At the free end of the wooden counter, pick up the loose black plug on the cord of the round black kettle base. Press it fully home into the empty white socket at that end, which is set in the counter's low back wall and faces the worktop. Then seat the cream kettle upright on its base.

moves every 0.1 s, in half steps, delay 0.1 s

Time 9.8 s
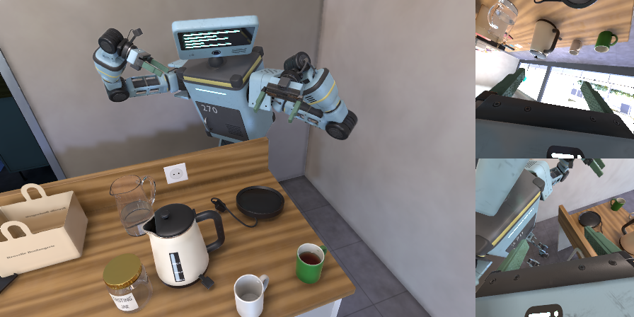C535 R423573516582556493503482402110e350602560 L521593446454553429587512452110e595624487

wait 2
L499502497502500501500
L500504496505498504500
L498508495508496506500
L495512491512494508500e495506493
L495514488516494512500e489510490
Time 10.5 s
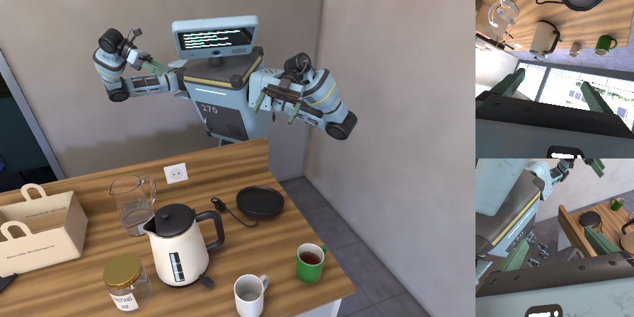C535 R423573516582556493503482402110e350602560 L521595444453555431588519456110e595625486

L493518488518494513500e489512490
L492522485522492515500e487512489
L488524483525490517500e489510490
L486526482527488518500e486510489
L484532483529486518500e484514488
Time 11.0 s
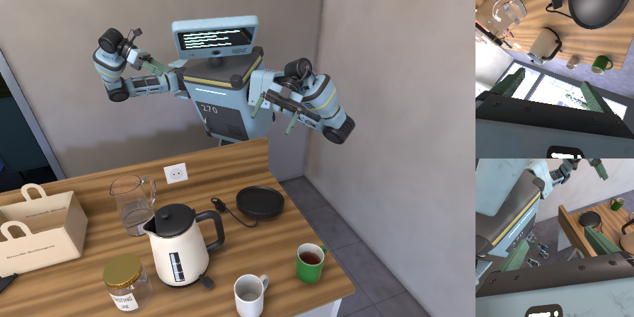C535 R423573516582556493503482402110e350602560 L518601440450562439587540470110e591628483

L480534481532486518500e481514484
L476536481535484519500e477514480
L471538482536482517500e477512480
L468542482539482517500e475512479
L466540483540482515500e471510477
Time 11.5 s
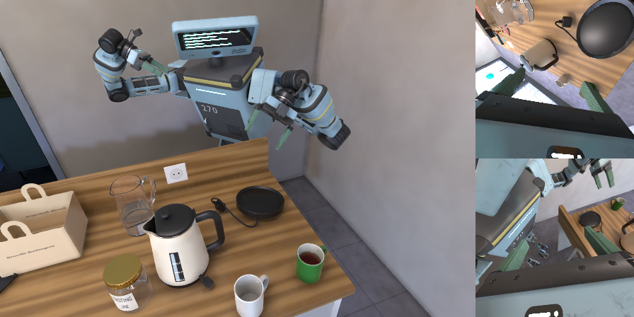C535 R423573516582556493503482402110e350602560 L511611435447572454580559501110e585631478

L460544485540480513500e469510476
L458544486541478511500e468508475
L454546489541478507500
L453546492540476504500
L452546494539474501500e463502475
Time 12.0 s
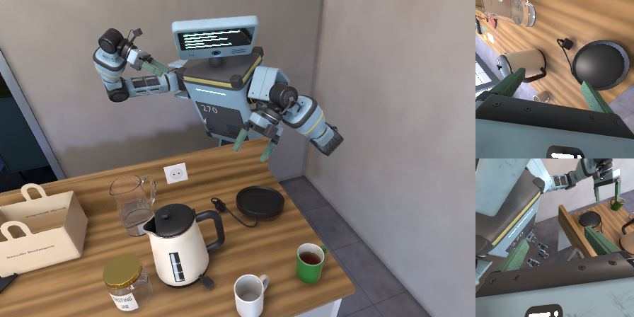C535 R423573516582556493503482402110e350602560 L499624432449582473571558541110e576633471

L451546496538474499500e463498475
L452544499538474496500e463494475
L454544502535474492500e463494475
L457542501531472491500e463490475
L459542502528470487500e462486477
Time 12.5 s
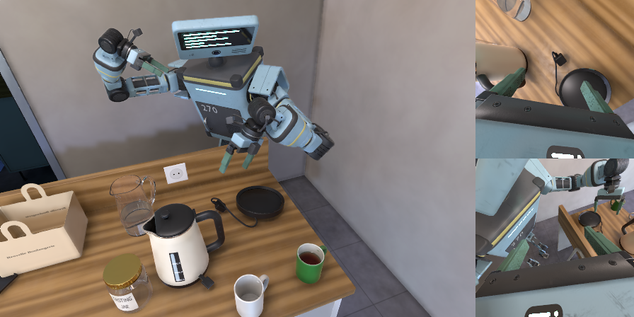C535 R423573516582556493503482402110e350602560 L485636432459591491558534574110e565632464

L463538502525470485500e461486479
L466536501523470485500e463480480
L470536501520470481500e465478481
L475530501516470481500e467476482
L480530499512470479500e470478483
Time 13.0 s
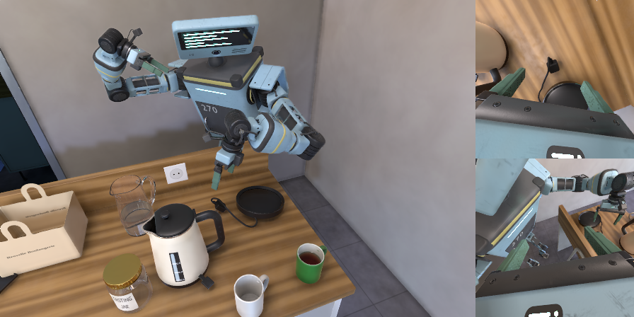C535 R423573516582556493503482402110e350602560 L477646432476597501537508593110e555626458

L485526499510472480500e469478485
L490522497505472480500e472476489
L494520495502472481500e476476490
L496518494502474481500e478478491
L496516494502476483500e478480491
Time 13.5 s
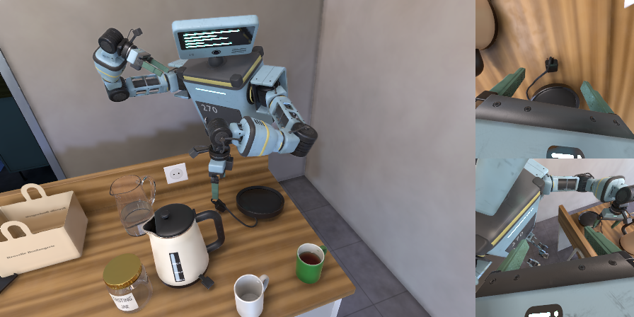C535 R423573516582556493503482402110e350602560 L474653432495600502512498599110e547620455

L499512493498478486500e481480493
L502510492497480488500e485482495
L503506493499484488500e487484496
L503506495498486490500e488486497
L503504495497488492500
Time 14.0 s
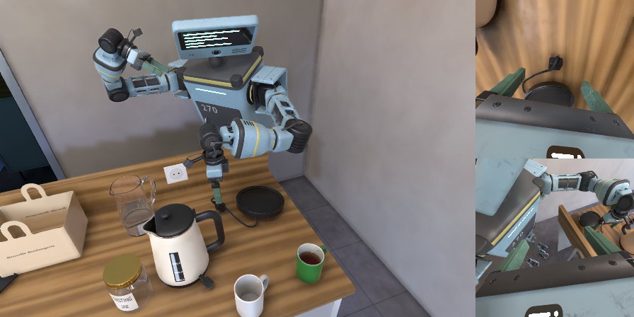C535 R423573516582556493503482402110e350602560 L474655430507600501493500600110e543615454

L503502495498492495500
L502502496499494497500
hold
Le501492498
L500500500
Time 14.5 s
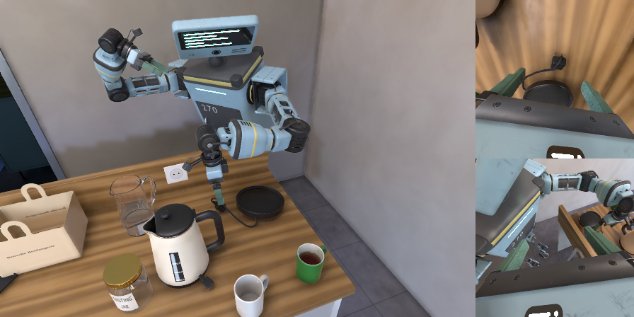C535 R423573516582556493503482402110e350602560 L475656429509600500488501599110e542614453

hold
hold
L501520503500500500460
L500540504498500499460
L501554507500500500460
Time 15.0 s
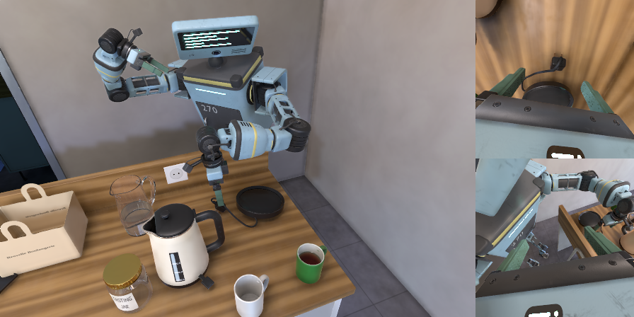C535 R423573516582556493503482402110e350602560 L475660429509600500489501599110e543616453

L501556507
L502554505
L502544501
L503534499497500501463
L503526499
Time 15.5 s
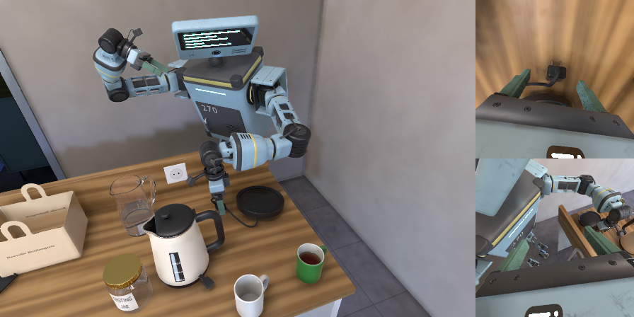C535 R423573516582556493503482402110e350602560 L475673430509600500489501599077e544622455

L502516501500500500500
L500508500
hold
L500500500
L500500500500500500460
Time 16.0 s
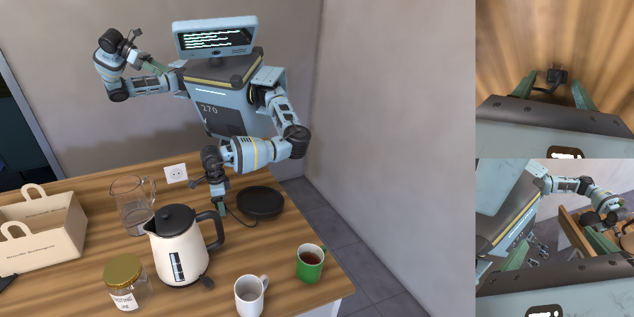C535 R423573516582556493503482402110e350602560 L475675430509600500489501599069e544623455

L500500500500500500460
L500500500500500500460
L500500500500500500460
L500500500500500500461
hold
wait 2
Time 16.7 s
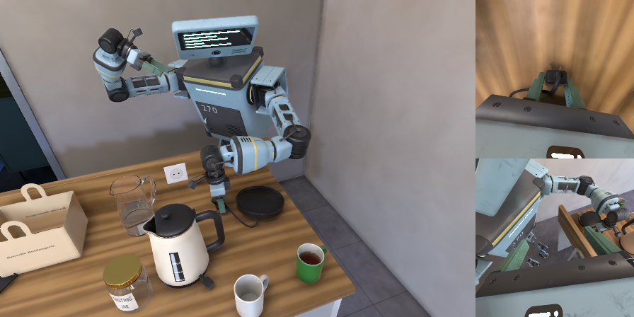C535 R423573516582556493503482402110e350602560 L475675430509600500489501599038e544623455

L500500500500500500516
hold
hold
hold
L500500500500498496500
L502500501503498486500
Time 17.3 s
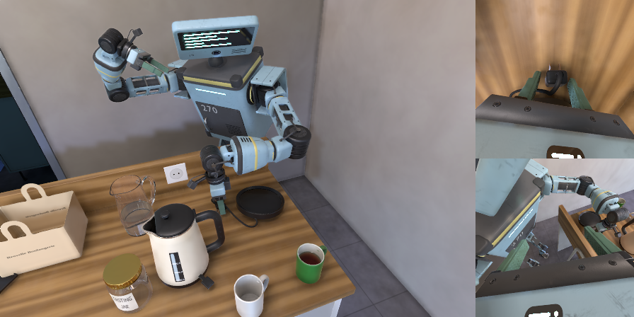C535 R423573516582556493503482402110e350602560 L475675430509600500488502599054e544623455

L502500501503500475500
L503500499504500469500e444486493
L503500499504500469500e444478493
L501500498503500475500
L502502501501500485500e472490498
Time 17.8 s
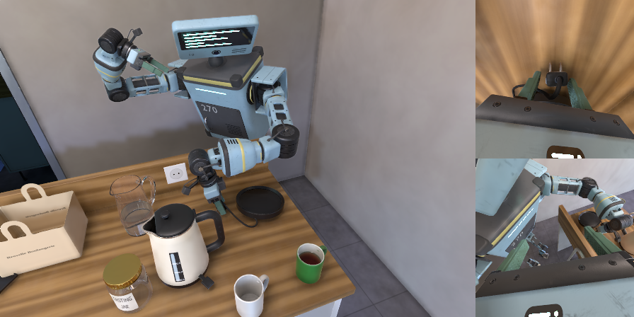C535 R423573516582556493503482402110e350602560 L476675430533594503488501599054e530620453

L500498500
hold
hold
hold
L500500500495494496500e492490498
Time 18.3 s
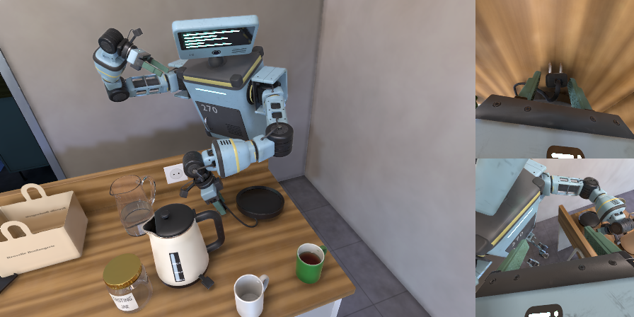C535 R423573516582556493503482402110e350602560 L476675430537593503488502599054e529618453

L498500499489490490500e481478498
L496498500485486486500e472474498
L497498501484482483500e470478499
L497498501485484486500
L497498501489490490500e479486501
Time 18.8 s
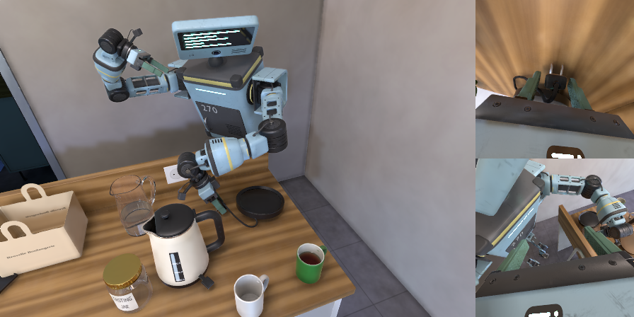C535 R423573516582556493503482402110e350602560 L476675430549587496476517596054e523613452

L500500500494494495500
L500500500
hold
hold
L500500500500500500460
L500500500500500500460
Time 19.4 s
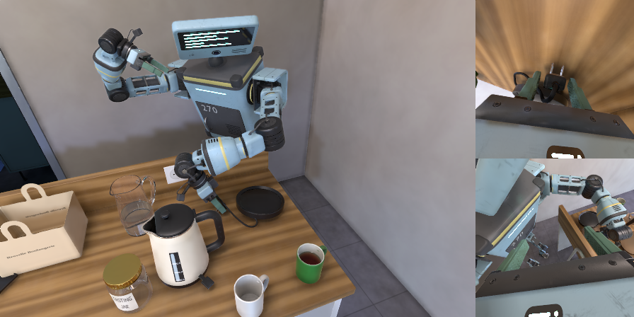C535 R423573516582556493503482402110e350602560 L475675430551586495474520595054e521612453

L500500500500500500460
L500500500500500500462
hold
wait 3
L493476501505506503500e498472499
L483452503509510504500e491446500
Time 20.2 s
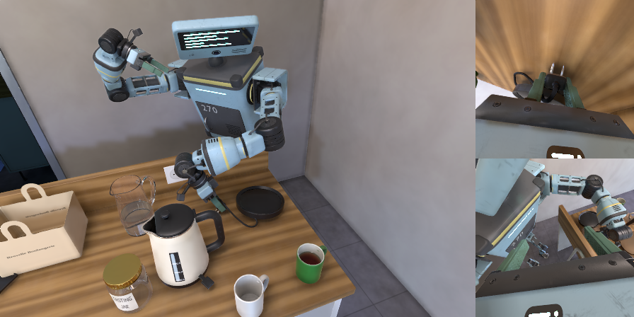C535 R423573516582556493503482402110e350602560 L475675430551586496475520595035e521610452

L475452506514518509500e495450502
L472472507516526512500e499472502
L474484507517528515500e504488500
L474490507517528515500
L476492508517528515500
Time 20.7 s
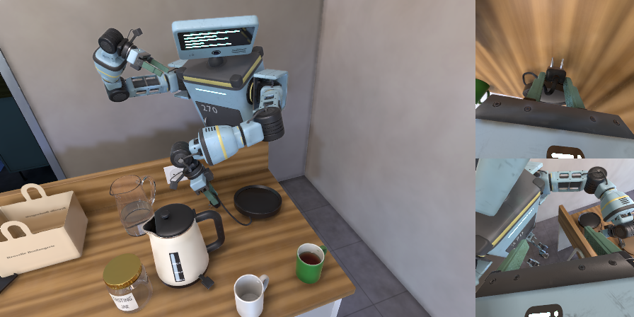C535 R423573516582556493503482402110e350602560 L469666432541591499494504600038e521603453

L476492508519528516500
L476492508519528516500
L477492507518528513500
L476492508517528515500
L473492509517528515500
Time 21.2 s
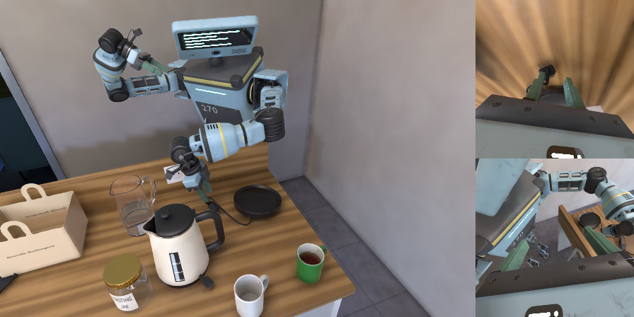C535 R423573516582556493503482402110e350602560 L462664434528596506522488597034e521604452

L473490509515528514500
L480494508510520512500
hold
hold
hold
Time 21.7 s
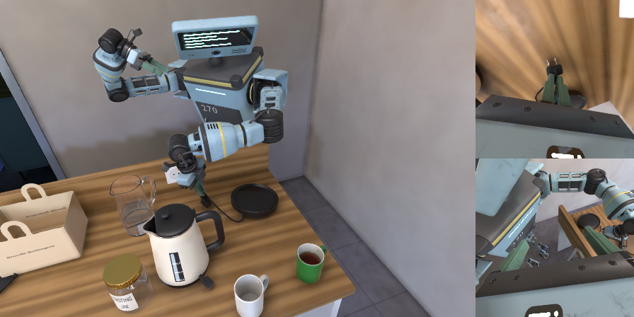C535 R423573516582556493503482402110e350602560 L458662436520597511539481590005e521604452

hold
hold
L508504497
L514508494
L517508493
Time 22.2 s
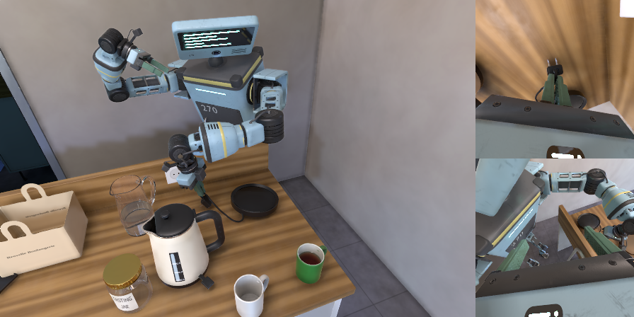C535 R423573516582556493503482402110e350602560 L459663435520597511539482590005e522605452

L515508492
L509506495
L504504497500500500540
L503500499500500500540
L502500501500500500540
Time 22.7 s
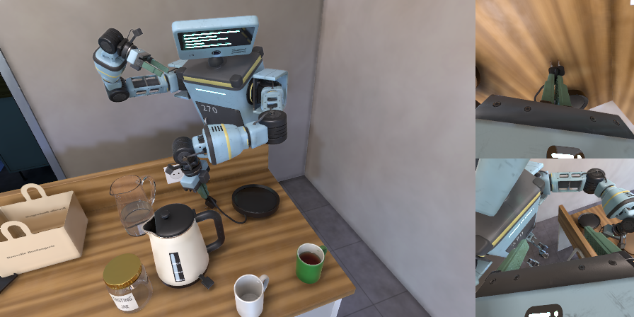C535 R423573516582556493503482402110e350602560 L461664434520597511539481590026e524605452

L499500502500500500540
L498500499
hold
hold
hold
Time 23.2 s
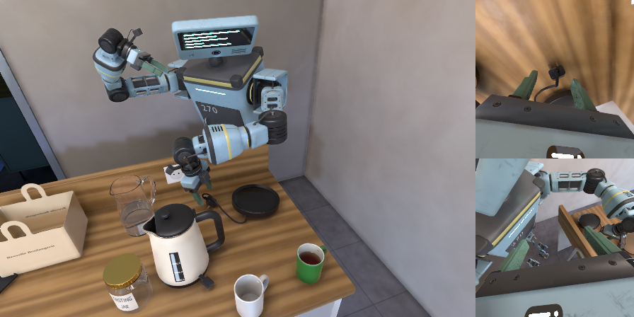C535 R423573516582556493503482402110e350602560 L461664434520597511539481590066e524605452

L501502503495494496500
L501504503491486491500
L500506504488480488500
L500508504485476486500
L502508505483474485500
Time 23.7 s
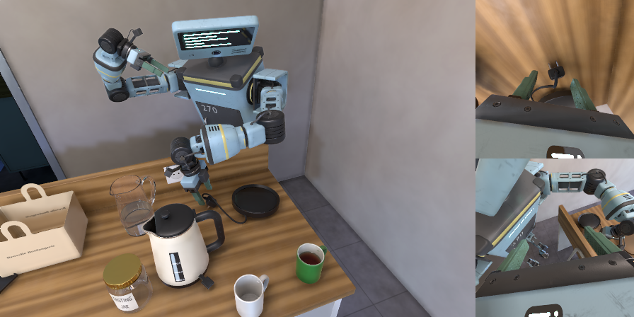C535 R423573516582556493503482402110e350602560 L461666435527596506524487596066e521605452

L502508505483472485500
L501508507483472485500
L501508507485472486500
L502510505485474486500e476496504
L505512504485476486500
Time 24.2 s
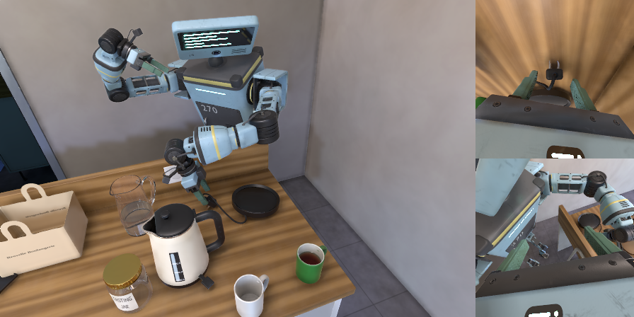C535 R423573516582556493503482402110e350602560 L462668437540592499497502600066e515605453

L510518503488480488500
L518530500489484490500
L523536498490488493500
L521532499491490496500
L512518499
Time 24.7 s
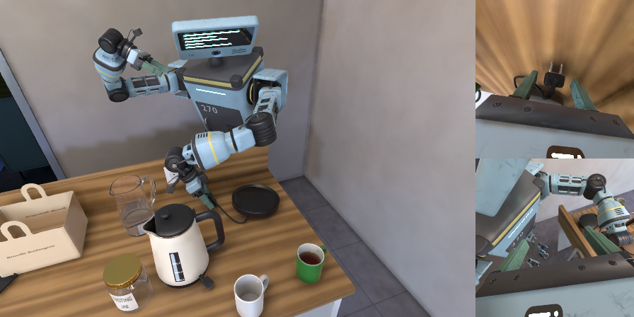C535 R423573516582556493503482402110e350602560 L466675437548588496483514598066e514608453

hold
hold
L500500500500500500460
L500500500500500500460
L500500500500500500460
L500500500500500500460
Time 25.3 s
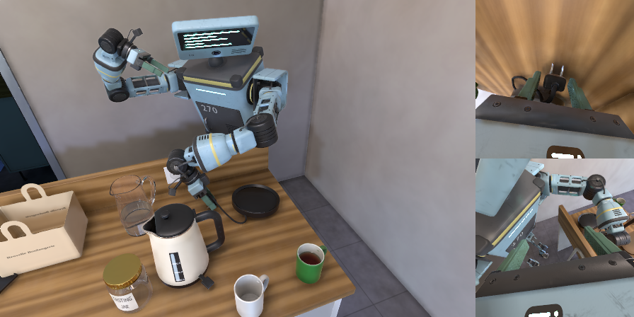C535 R423573516582556493503482402110e350602560 L467676437548588496483514597040e514609453

L500500500500500500464
hold
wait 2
L493474501504504502500
L483452503509510504500e495462502
L478454505514518509500e496454503
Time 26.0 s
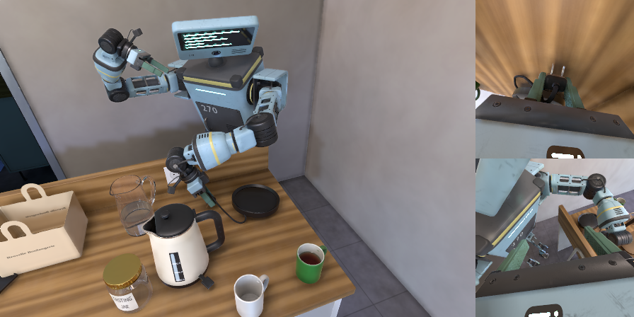C535 R423573516582556493503482402110e350602560 L465671437546589497486511598035e514605453

L476470504516526512500e502474501
L479484503517530515500e507490499
L479490503517528515500
L479490503517528515500
L479492506517530515500
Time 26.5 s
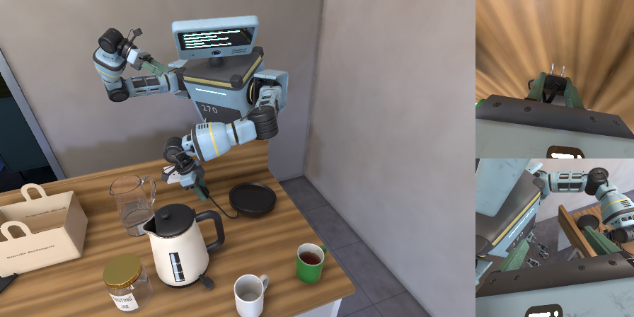C535 R423573516582556493503482402110e350602560 L459666438534594502512494599035e515602453

L479488506517530515500
L479490506517528515500
L478490505516528517500
L477490507514530516500
L478492509514530516500
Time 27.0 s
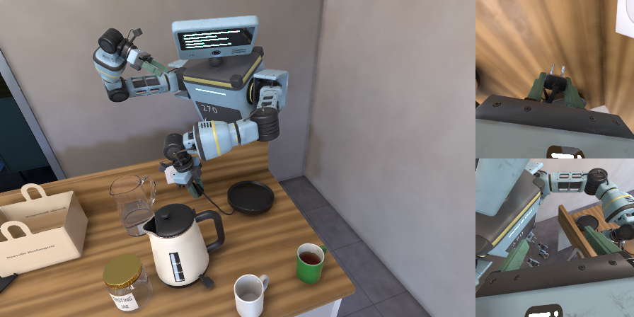C535 R423573516582556493503482402110e350602560 L453663439521597509541483590035e517603453

L478492509514530516500
L476492508514528516500
L475492510514528518500
L473496514511530519500e500502500
L473496514511530519500
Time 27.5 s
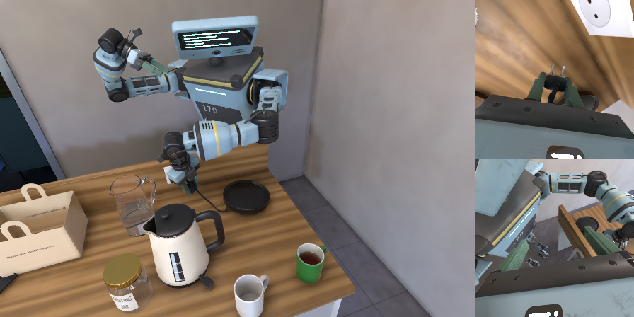C535 R423573516582556493503482402110e350602560 L447662442509598518567481572035e517605453

L471496515511530519500
L470498516510530520500
L470496516507530521500
L471498519507528521500
L468498520507528521500
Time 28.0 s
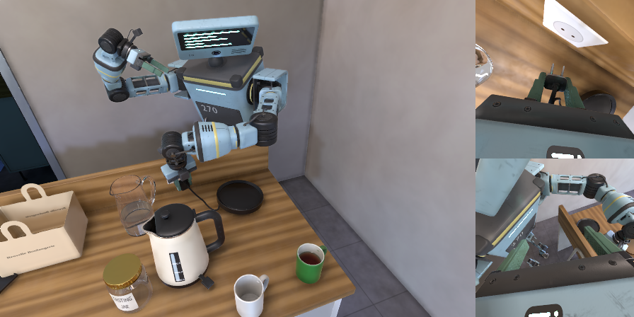C535 R423573516582556493503482402110e350602560 L439661447496596526587490548035e515608453

L471498519506528519500
L478500514506522516500
L485498508504514511500
L491498505502508505500
hold
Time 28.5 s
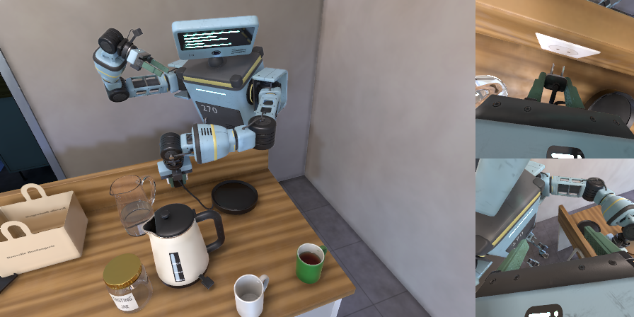C535 R423573516582556493503482402110e350602560 L433661450490594532595500532035e514611453

hold
L500500500500500500500
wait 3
L497500514502500501500
L496500527504502502500
L496500527
